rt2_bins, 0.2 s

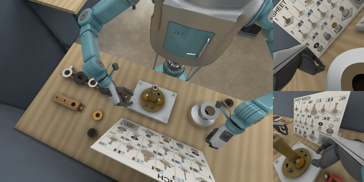R 475 -146 97, -37 62 -69, 93 31 -21, 13, tips 15 27 124, 16 67 125, 6 44 74. L 504 255 39, 0 0 -100, -99 17 0, 0, tips 15 -35 124, 16 -53 126, 7 -44 66. Base. Camera 643 -20 725, -32 -17 -93, -39 92 -4

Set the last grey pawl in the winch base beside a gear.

0 128 128 128 128 128 128 219 128 128 128 128 128 128 128 128 128 129 135 127 128 128 178 254 128 128 128 128 128 128 128 128 128 128 128 128
